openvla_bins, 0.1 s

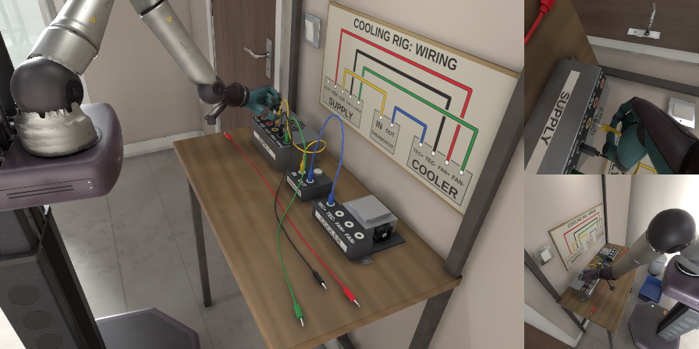R 58 -170 1157, 84 52 15, 21 -57 80, 0, tips 18 35 106, 19 56 108, 6 45 63, -10 43 56, -22 42 51. Base. Camera 660, 0 -81 -58

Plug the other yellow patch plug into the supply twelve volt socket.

128 129 128 128 128 128 1 128 128 128 128 128 128 128 128 128 128 128 128 128 128 128 128 128 128
